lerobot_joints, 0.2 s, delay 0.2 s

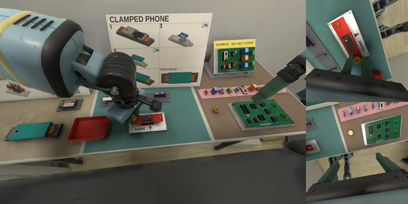R joints 155 76 -89 133 119 -107 62, 329 -326 217, 0 0 -100, 0 -100 0, 110. L joints 145 19 -112 121 -78 68 147, 386 47 56, 1 0 -100, -79 62 -1, 24. Torso joints 330. Base. Camera 209 -7 416, 56 -6 -83, -10 -99 0
{"right_j1.pos": 155.1, "right_j2.pos": 76.1, "right_j3.pos": -89.4, "right_j4.pos": 133.2, "right_j5.pos": 118.7, "right_j6.pos": -107.5, "right_j7.pos": 61.6, "right_grip.pos": 100, "left_j1.pos": 145.0, "left_j2.pos": 19.0, "left_j3.pos": -111.9, "left_j4.pos": 120.6, "left_j5.pos": -78.0, "left_j6.pos": 67.6, "left_j7.pos": 146.8, "left_grip.pos": 22, "t1.pos": 329.6, "forward.pos": 0.0, "left.pos": 0.0, "turn_left.pos": 0.0}

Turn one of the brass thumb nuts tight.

{"right_j1.pos": 155.0, "right_j2.pos": 76.2, "right_j3.pos": -89.5, "right_j4.pos": 133.1, "right_j5.pos": 118.6, "right_j6.pos": -107.4, "right_j7.pos": 61.5, "right_grip.pos": 100, "left_j1.pos": 143.1, "left_j2.pos": 19.6, "left_j3.pos": -110.1, "left_j4.pos": 120.5, "left_j5.pos": -79.3, "left_j6.pos": 69.4, "left_j7.pos": 117.7, "left_grip.pos": 0, "t1.pos": 329.9, "forward.pos": 0.0, "left.pos": -0.1, "turn_left.pos": 0.0}
